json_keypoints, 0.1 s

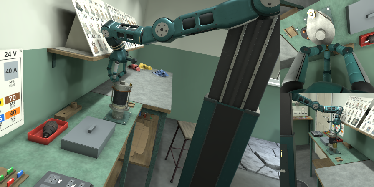R 46 -552 216, 2 -6 -100, 85 -52 5, 7, tips 0 -12 151, 10 6 151, -10 6 152. Base. Camera 821 -28 462, -86 -41 -31, -47 86 18
{"arm": {"points": [43.4, -544.9, 335.7, 34.1, -544.8, 215.3, 57.3, -559.0, 216.6], "thumb": [0.0, -12.0, 151.0], "index": [10.4, 6.0, 151.3], "middle": [-10.2, 5.9, 151.8]}, "base": [0.0, 0.0, 0.000]}

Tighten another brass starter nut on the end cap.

{"arm": {"points": [44.2, -543.8, 338.5, 34.2, -544.8, 218.1, 58.2, -558.1, 219.4], "thumb": [0.0, -12.8, 150.9], "index": [11.4, 6.0, 151.3], "middle": [-11.2, 5.9, 151.8]}, "base": [-0.1, 0.0, 0.000]}
